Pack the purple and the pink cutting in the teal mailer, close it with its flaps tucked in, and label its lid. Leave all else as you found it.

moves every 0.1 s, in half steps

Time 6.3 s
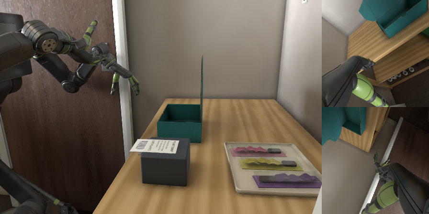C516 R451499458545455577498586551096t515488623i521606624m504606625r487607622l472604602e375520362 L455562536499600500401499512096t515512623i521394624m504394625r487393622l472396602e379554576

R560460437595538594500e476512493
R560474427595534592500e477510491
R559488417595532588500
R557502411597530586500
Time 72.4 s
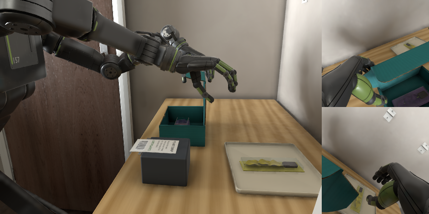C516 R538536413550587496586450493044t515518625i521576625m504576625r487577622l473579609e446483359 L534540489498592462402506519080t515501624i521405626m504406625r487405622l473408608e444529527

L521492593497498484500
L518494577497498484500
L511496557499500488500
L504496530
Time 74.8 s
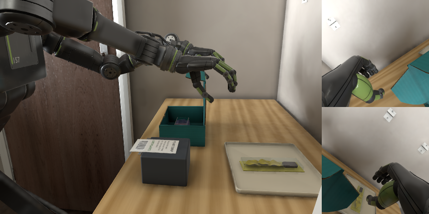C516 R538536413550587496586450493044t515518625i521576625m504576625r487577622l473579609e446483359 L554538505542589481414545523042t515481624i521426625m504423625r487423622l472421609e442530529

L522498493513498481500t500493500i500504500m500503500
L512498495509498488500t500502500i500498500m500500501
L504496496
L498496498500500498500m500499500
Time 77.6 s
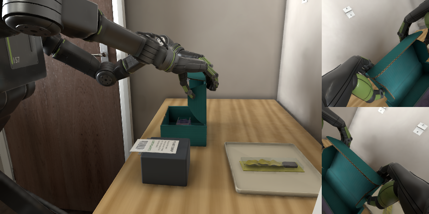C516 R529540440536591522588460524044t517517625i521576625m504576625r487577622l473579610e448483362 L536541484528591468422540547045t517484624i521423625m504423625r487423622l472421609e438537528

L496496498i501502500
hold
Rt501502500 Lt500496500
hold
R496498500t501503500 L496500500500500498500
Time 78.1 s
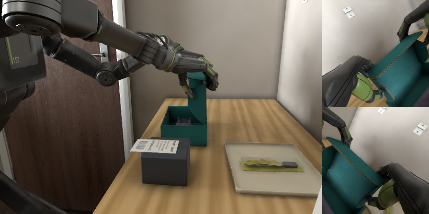C516 R529540440536591522588460524045t516517624i521577625m504576625r487577622l473579610e448483363 L535540483528591468422541547045t515483624i522423625m504423625r487423622l472421609e438537528

R488506501504494498500 L486506501496504498500i500502500
R478514503510488495500t501503500 L474512502490508497500
R468520502512488495500 L466520504486508497500i500503500
R466524502514492495500t501502500 L466524504486508497500
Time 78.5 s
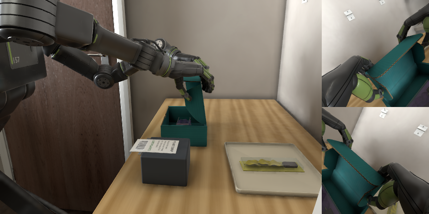C516 R526541441536589528586456527043t515518624i521577625m504576625r487577622l473579610e446489358 L532542484528589463424544548043t515481624i522423625m504423625r487423622l472421609e433541530

R466530502514494493500t501501500 L466530506486506497500i499503500
R468534502512496495500 L468534506488504497500t501500501
R472534500510496499500t501500500 L472536506490504499500
R476534499508496500500 L478536507492506504500t502501501i500503500
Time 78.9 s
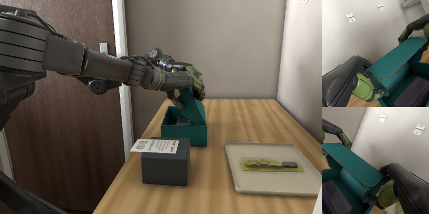C516 R520548441538584538583451526043t515519624i521577625m504576625r487577622l473579610e442501352 L525548485528584454427550546042t514481624i521423626m504423625r487423622l472421609e426548532

R482536499506496506500t501499500i500499500 L484538505495506510500t502501500
R490536499503496514500 L490536503501504516500i500503500
R498534500501496524500e517470519 L498534500507504522500
R504528500496498530500t502500500e528440534 L506530500512502527500t501500500
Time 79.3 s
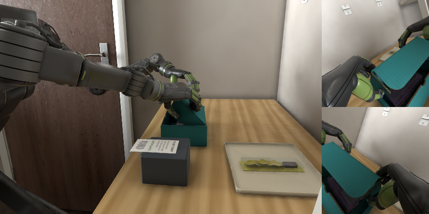C516 R516556441528586542587458527045t515517624i521578625m504576625r487577622l473579610e442502352 L522557486517586452423542549045t515483625i521424626m504423625r487423622l472421609e426547532

R508522498486500531500i500498500e535412552 L510524501520500527500e520478495
R510518495480502529500i500497500e534400568 L510520503525496525500i500503499e538466494
R506510492485504519500 L506510502519498517500t501498499
L502502502
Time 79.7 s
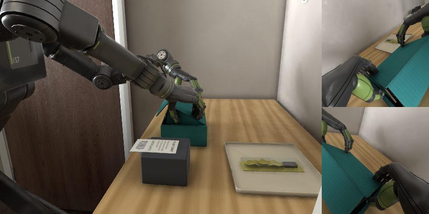C516 R518560440512593534593477530047t515515624i521576625m504578625r487577622l473579610e448485363 L524561486503593464418523552046t515484625i521425625m504422625r487423622l472421609e433541531

Rt501503501 Lt502497499i500501500m500502500
Rt502504501m500497501 Lm500503500
Rm500496500 Lt501496500m500501500r500506500l500505500
Rt502505499 Lt501492500i500503500m500502500
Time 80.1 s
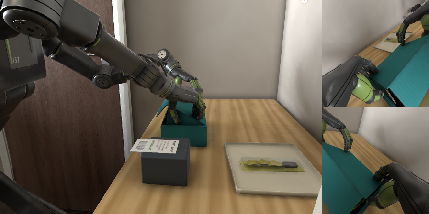C516 R518560440511594533593479529047t515515625i521576626m504578626r487577622l473579610e448484363 L524561487502594465418521553046t515484624i521425625m504422625r487423622l472421609e433541531

Rt502502499i500502500m500499500r500503500l500503500 L498500500r500504500
R496504500t502501499i500503500 L498492506502498498500t501497500i500499500m500500499r500497500l500498501
R494506500 L493484514502498496500t501505500i500494500m500496500r500490500l501494501
Rt501501500i500502500m499500500 L477476513505496490500t501511500i500490500m500492500r500488500l500488500
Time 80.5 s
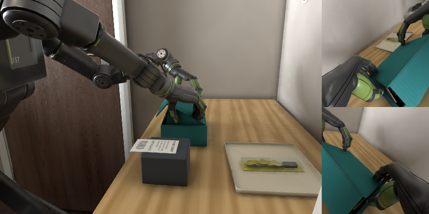C516 R518560440511594532593479529049t515515624i521579626m505579626r487580622l473582610e448484363 L524560488503594467418521552044t515481624i521423625m504421625r487424622l472422610e433541533

Rt501500500 L459470510507496484500r500490499l500490499
L451466507507494482500
L450466505507494482500r500498500
L450470501507496482500
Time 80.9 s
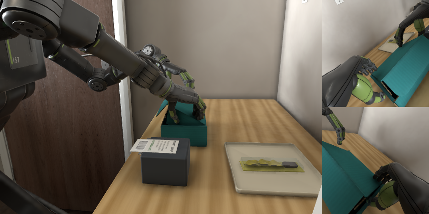C516 R518560440511594532593479529050t515515624i521580625m504580625r487580622l473582610e448484363 L515553490516595472418529550061t515491624i522415625m504415625r487414621l472413609e424546539

Rt502499500m500498500 L454472493507496484500
L467480478505498490500
Rt502499500m500497500 L482488463502500496500
Rt502499500 L491496455
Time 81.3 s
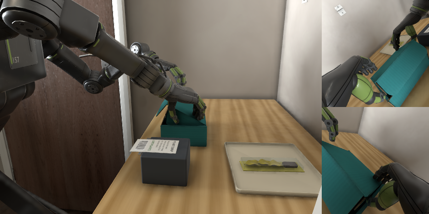C516 R518560440511594532593479529051t515515624i521580625m504580625r487580622l473582610e448484363 L508549486524594476420534550062t515491624i522415625m504415625r487414622l472412609e419548541

L495498456502500500500
Rm499497499 L502510462506498502500
L510524469510498505500
L515530481512498505500
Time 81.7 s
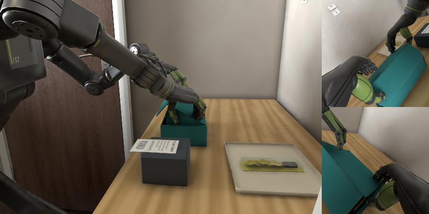C516 R518561440511594532593479529051t515514624i521580625m504580625r487580622l473582610e448484363 L509552478523595480419530550062t515491624i522415625m504415625r487414622l472412609e422549535

Rm500497500 L517526489510498505500
L518520493508498502500
R496500500 L516516495506500502500
R500492492m500497500 L506516498504500500500
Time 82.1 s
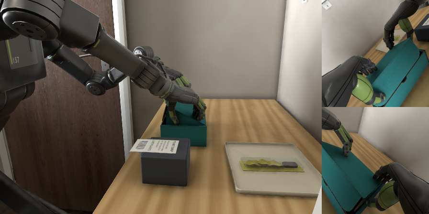C516 R518561439511594532593479529052t515513624i521580626m504580625r487580622l473582610e448484363 L513557477520597486418524551063t515493624i521415625m504415625r487414622l472412609e425548532

R505482484 L496514500
R507470476t501501500m500499500 L492514502502500502500t500498500i499500500
R506466470500502500500t499501500m500502500 L490514501504498508500
R504466472494510496500 L488516497509488517500t500498500
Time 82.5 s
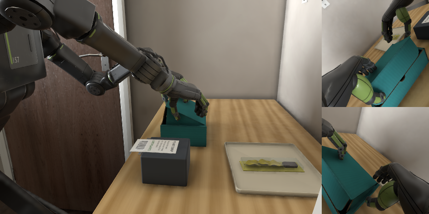C516 R519556435511594532594479529050t516514624i521580626m504578625r487580622l473582610e447479362 L512558477520597487417523551064t515492624i521412625m504413625r487414622l472412609e425549532

R499472476490518491500 L486520491511478523500t500499500
R497472476487524487500t499500500 L486524491511472525500t500500501i500505500m500504500
R497472476487528485500 L486532491511472525500t500501500i501506501
R499470478487528485500 L486538493511476523500i501507501m501507501
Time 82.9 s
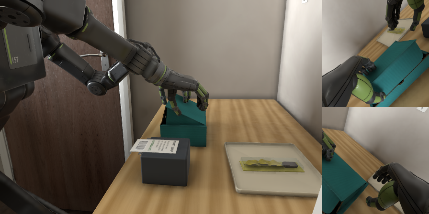C516 R519550429523595521595473515050t515514624i521580626m504579625r487580622l473582610e445479357 L511558475511599495407512536067t515491625i520411625m504409624r487414622l472412609e429547527

R499472480487526487500 L486544495509482523500i501508501m501509501
R501476484489522489500e502486508 L486550499507488522500i501509501m501510501
R501484488492516494500e503486512 L486554501507492520500i501509501m500511501
R500492494494508496500 Li501510501m500512501
